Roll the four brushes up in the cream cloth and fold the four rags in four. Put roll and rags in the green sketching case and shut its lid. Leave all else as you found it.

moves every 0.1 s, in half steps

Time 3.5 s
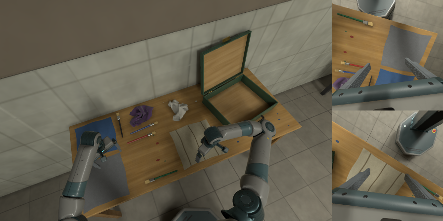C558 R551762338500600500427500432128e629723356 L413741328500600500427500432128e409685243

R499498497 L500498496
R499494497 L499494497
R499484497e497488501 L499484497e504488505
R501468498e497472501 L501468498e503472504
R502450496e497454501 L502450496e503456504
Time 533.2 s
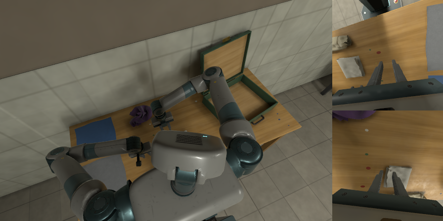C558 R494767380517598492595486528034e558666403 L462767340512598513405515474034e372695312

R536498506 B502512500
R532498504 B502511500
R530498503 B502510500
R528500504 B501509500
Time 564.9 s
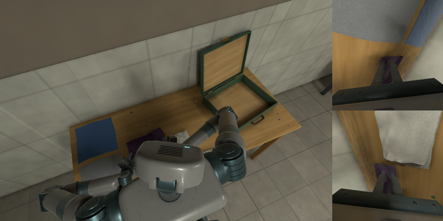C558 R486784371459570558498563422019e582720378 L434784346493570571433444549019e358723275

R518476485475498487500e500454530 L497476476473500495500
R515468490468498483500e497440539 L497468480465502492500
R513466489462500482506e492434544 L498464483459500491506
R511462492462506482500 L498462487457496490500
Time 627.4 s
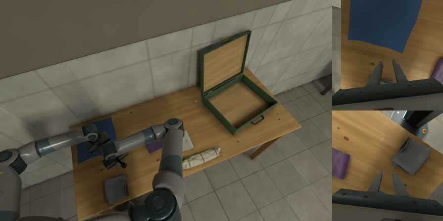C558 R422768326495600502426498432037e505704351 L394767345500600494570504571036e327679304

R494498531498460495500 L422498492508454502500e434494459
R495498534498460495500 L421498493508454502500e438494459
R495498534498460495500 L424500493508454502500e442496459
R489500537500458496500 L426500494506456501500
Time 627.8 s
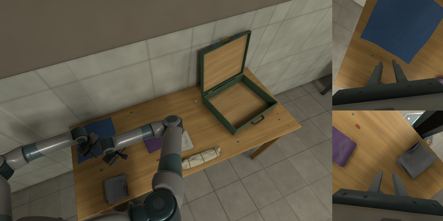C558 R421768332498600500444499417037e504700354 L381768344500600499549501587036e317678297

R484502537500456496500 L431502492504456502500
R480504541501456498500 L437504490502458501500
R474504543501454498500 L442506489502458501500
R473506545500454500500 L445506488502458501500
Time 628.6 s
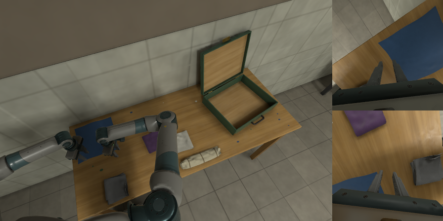C558 R412770347500600500493500400037e497694356 L362770342500600500503500600036e304679285

R472506546502454501500 L444506490500460500500
R472508546500454500500e471482507 L446508491500458500500
R471512545500454500500 L446512491499458502500e478502474
R468528546502456501500 L448528490502462501500
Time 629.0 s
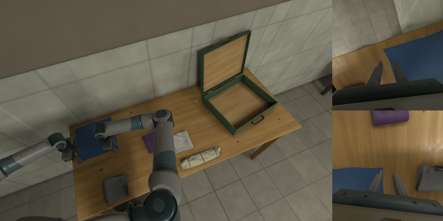C558 R407772355500600499520499402037e492691357 L352772340500600500479500598036e299680279

R468548546502462501500 L449548493502466501500
R475564534502474501500 L463564493502474501500
R484570521502484501500 L475570495
R492562510 L489562496
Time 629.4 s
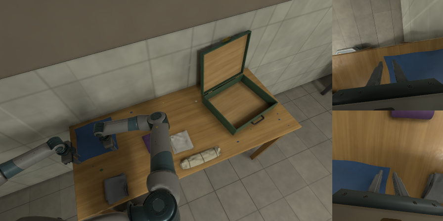C558 R403782360500600500534500406037e486694356 L346782340500600501466499594036e297685276

R500550504 L496550498
R502534501 L501534498
R501522498 L503522499
R501512498502500501500 L503512499
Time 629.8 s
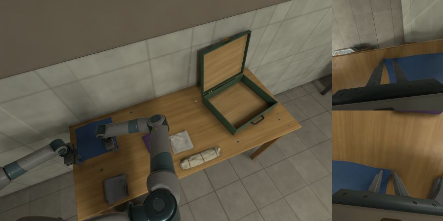C558 R403788361500600500535500406037e485698355 L346788339500600501466499594036e299689275

hold
L501502498500498500500
hold
hold
hold
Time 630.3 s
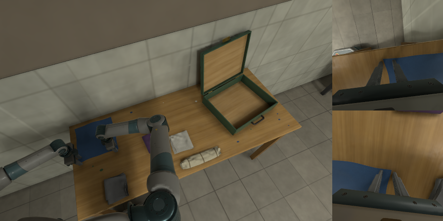C558 R403789361500600501535501406036e485699354 L346788340500600501465499594036e299689275

R501502503500500500495 L502502501500500500495
R500502504 L500502504
R499502506500500500495 L499502506498500499495
R498502508 L497502510
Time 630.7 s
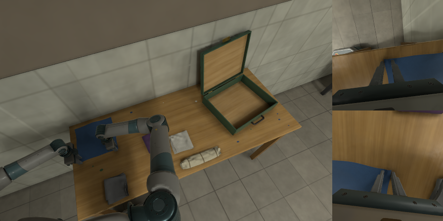C558 R402789361500600501535501406026e485699354 L346788340500600501465499594026e299689276

R497502510498500499495 L497502510498500499495
R497502510 L497502510
R499502511500500500495 L498502508499500502495
R500502509 L498502508
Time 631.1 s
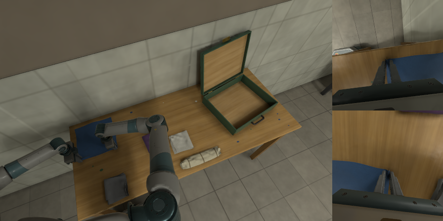C558 R402789363500600501535501406016e483698354 L345788342500600501465499594015e300689277

R500502509500500500495 L496502507500500500495
R501502507 L497502505
R500502504500500500497 L498502504500500500497
hold
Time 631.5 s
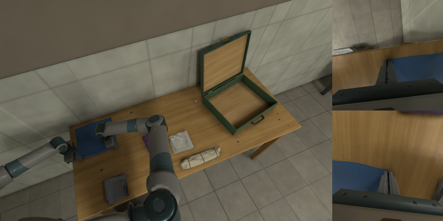C558 R401789364500600501535501406004e483698354 L345788343500600501465499594004e300689277

R502502501500500500497 L500502500500500500497
hold
hold
R505496496501500503500 L501496494503500499504
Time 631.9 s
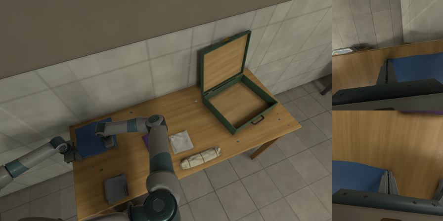C558 R401789364500600501535501406003e483698354 L345788343500600501465499594003e300689277

R505490491501500507500 L504490489506500497500
R507482483503502511504 L506482481510500494500
R509474475504502514500 L509474475511500492500e472486468
R514470462507500513500 L515470465512500495500
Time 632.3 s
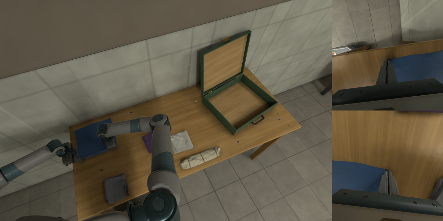C558 R402786362494600503534505406003e488698355 L345786341503600506465495593003e297688273

R519472453508500511500e542492502 L518472455513500498500
R522474444508500507500 L522476444511500501500
R524476440509500505500 L522476439511500501500
R523476437510500503500 L523476437510500503500
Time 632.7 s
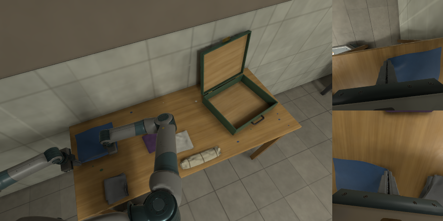C558 R405782353489599508534511407003e495697355 L349782332503599513465489593003e292686266

R525476438511500504500 L523476437510500503500
R523476437511500504500 L525476438511500504500
R525476438510500503500 L523474437511500504500
R525476438508500502500 L525474438510500503500
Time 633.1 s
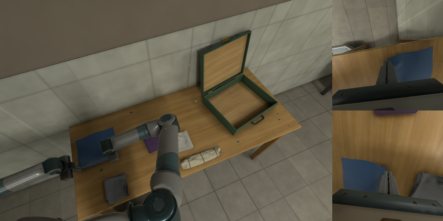C558 R409778343487598514534518408003e499698355 L352778322500598520465482592003e288687260

R524476436506500501500 L524474436505500503500
R524474436 L524474436
R524472436500500500500e502498501 L524472436497500501500
R526470437496500498500e499496502 L524470436
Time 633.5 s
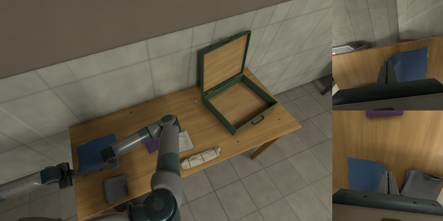C558 R413774333486598516534520408003e500699354 L356774312500598521465480592003e286687256

R526470437495500497500e498494504 L524470436494500499500
R525472434495500497500e496498503 L525470434
R525470434495500497500 L525470434495500497500
R525470434 L525470434e495490493
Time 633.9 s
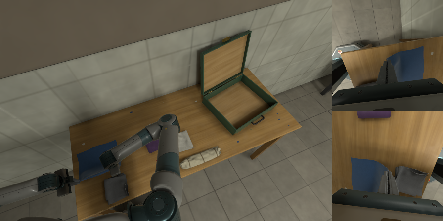C558 R417769322488598514534517407003e499698355 L360769301501598518465483592003e285686253

R524470436495500497500 L524470436495500497500
R522476444 L521474445
R518480455496500500500 L518480455496500500500
R512488470 L511488472
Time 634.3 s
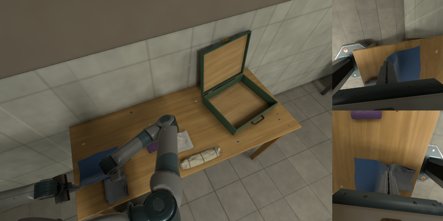C558 R420765314488599511534515407003e497699354 L363765292502599516465485592003e284685252

L506492485497500501500
R504496493 L504496493
hold
hold
hold
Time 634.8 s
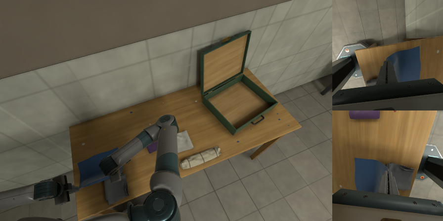C558 R421765312488599511534514407003e497699354 L364764291502599515465486593003e284685253

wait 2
R504500500 L504498500
R506500501
L505498498
hold
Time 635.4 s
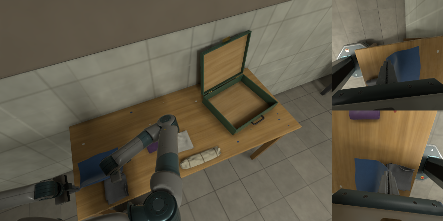C558 R421765313488599511534514407003e498699354 L364764291502599515465486593003e284685253

hold
hold
R497500510493500496500 L497500510492500498500
R492500523485498494500 L493502521485502494500
R485502540474498488500 L487502536474502490500
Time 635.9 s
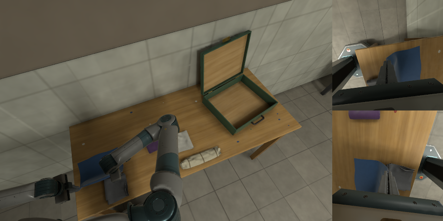C558 R421765314490599508534511407003e498698355 L364765292503599512465490593003e285684254

R483502552467498486500 L484502546467502486500
R480500557462500486500 L483500552463500484500
R479498559459500487500 L481498556461500483500
R477498558459500487500 L479498555460500485500
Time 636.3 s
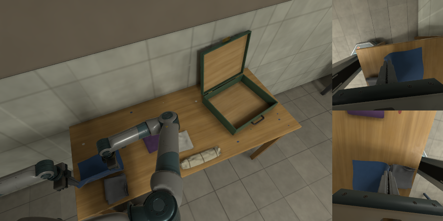C558 R417766323499599487535488407003e499694356 L360766301511599491466512593003e286680259

R476498560459500487500 L481498556460502485500
R476500560462498486500 L479500555462502486500
R478506561464498487500 L481504556465502485500
R478514561468498487500 L480512557468500487500
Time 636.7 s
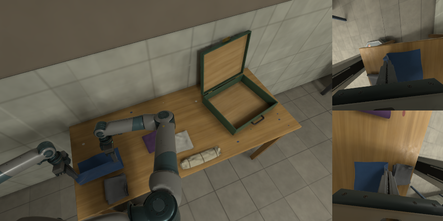C558 R413766333507593465534464413003e493693357 L357766310519593469469535588003e291680268

R478522561472500489500 L480522557470500488500e554522568
R477528558474500490500 L480528557474500490500
R477532558475500491500 L478532556475502491500
R481536551478498490500 L480534553477502492500
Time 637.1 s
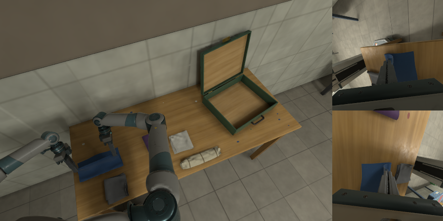C558 R409770344513585449531448421003e481696355 L353770320526585454472552581003e300684279

R485538544480498491500 L482538545480502491500
R487542536482498492500 L487540536482500492500
R490542531485500494500 L489542528485500494500
R492542523489500494500 L492540523489500496500
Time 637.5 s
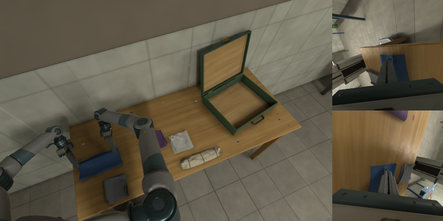C558 R406777351517577439529437428003e465700350 L350777327530577444476563574003e311692288

R495538518 L495538518
R499532511 L495532513497502501500
R501524507 L496526507
R501514503
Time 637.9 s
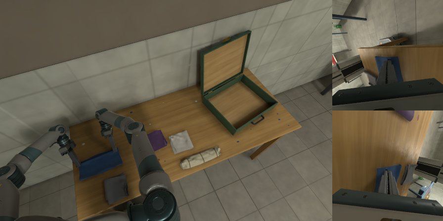C558 R405783354518575437528435430003e456702346 L349783330531575442477565572003e318696292

R502506501 L500506500
hold
hold
hold
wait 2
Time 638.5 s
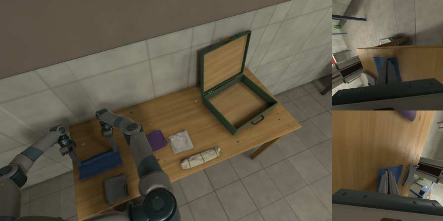C558 R405784354518576437528435429003e454702345 L349784330530576442477565572003e319697292

hold
R503496495
hold
R505496496
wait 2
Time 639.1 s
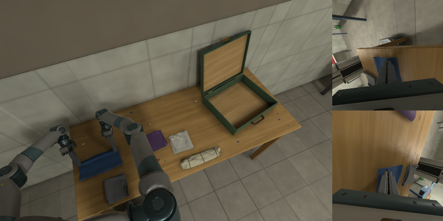C558 R405784354518576437528435429003e455702345 L349784330530576442477565572003e319697292

hold
R502498501504500502500
R501498503507500504510 L502496496498500499510
R500496504508500502505 L501496498498500499505
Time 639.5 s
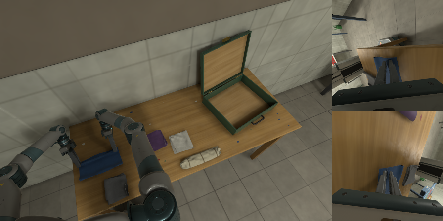C558 R404784354518577439529437428013e456702346 L348784330531575442477565572013e319697292

R501496503506500501500
R500496500504500502500 L503498499
R501498498502500501505 L501498498502500501505
R504498497
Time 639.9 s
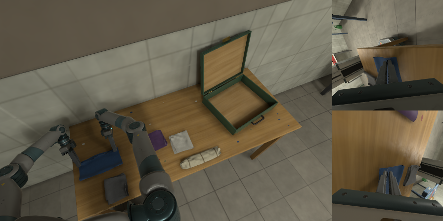C558 R404784355517579441529438427011e458702347 L349784331531575441477565572005e320697293

hold
hold
hold
hold
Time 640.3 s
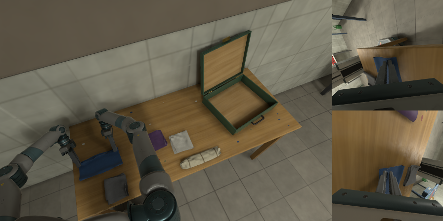C558 R404784355517579441529438427011e458702347 L348784331530575442477565572011e319697292

hold
hold
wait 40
R502498496500500500505 L504498497500500500505
R502498496502500501500 L503498499
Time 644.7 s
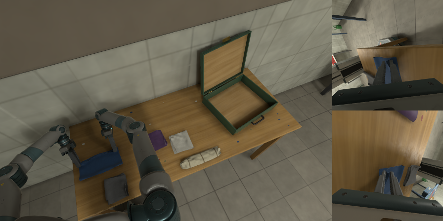C558 R404784355517579441529438427016e458702347 L349784331530575442477565572016e319697292

R501498498504500502500 L502498501502500501500
R499498506513500505500e519488511 L499500506511498506500
R497500514522500510500 L495500513522498510500
R495500518528502511500 L493502517533498514500e448468474
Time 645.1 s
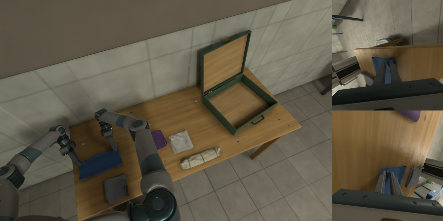C558 R404784357515584447531445422016e462700349 L348784332528580447474559576016e317695291

R495504518532502513500 L491502520540498515500
R491504520532502513500 L493502521540498515500
R490502522529502514500 L492502523536498513500
R490496526526502512500 L490498526530498512500
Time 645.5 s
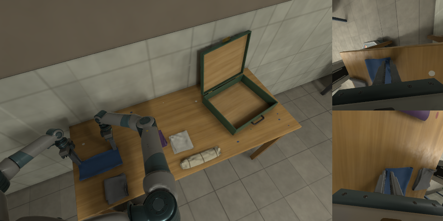C558 R402785360508592463533462414016e471699352 L346785336521592466469539587016e307690285

R492490527522502510504 L489490528526500510504
R495472525522500510500 L490472522525500509500
R502456517524500511508e544466520 L490454515525500509511
R510434510526500512500e560454524 L487434502528498511500
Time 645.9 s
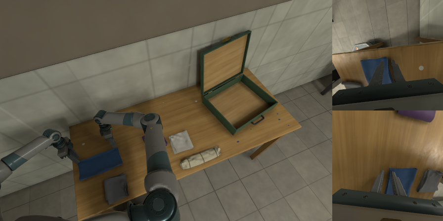C558 R401781364503597475535476409028e477695355 L344781340515597480467524591028e302686281

R516422504528502511506 L486422492528498511505
R519422499526502510500 L488422489526498510500
R517434498522502510500 L491432488521500507500e463456464
R513456498 L495456493513500505500
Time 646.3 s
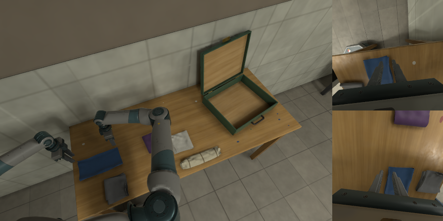C558 R404769365497599490535492407034e488687358 L342769338510599495465508593033e294677273

R507478499505500503500
L499492497502500501500
hold
hold
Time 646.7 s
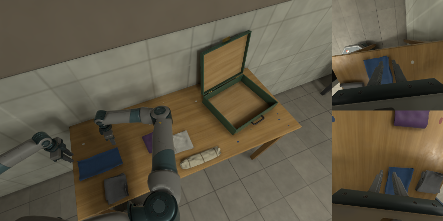C558 R404768365496600491535493406034e490686359 L342767338509600496465507594033e292675272

hold
hold
R500498491500508500500 L501498498500508500500
R497498480501518498500 L501500498502516501500
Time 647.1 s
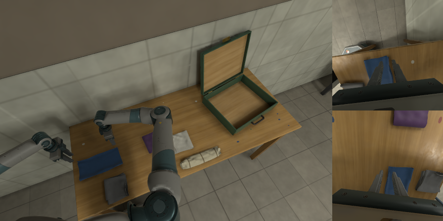C558 R404767364496600491533493406034e490686359 L342767338509600496467507594033e292675271

R494498469501530498500 L501500498502528501500
R493498459504538497500 L500500496504536502500
R492498457504542497500 L500500496503540504500
R492498452502544496500 L500500496503542504500
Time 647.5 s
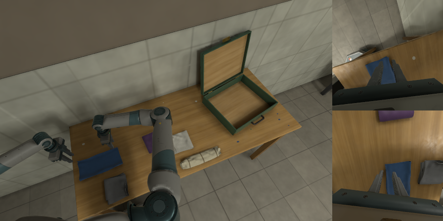C558 R403767358496600494512494401034e490687358 L341768338507600496487505599033e292675272

R491498454502546496500 L501500498503542504500
R491500454502546496500e486510497 L501500498504542502500
R491498454502546496500e483508498 L501498498505542503500
R491498454502546496500e483508498 L499498497505542503500
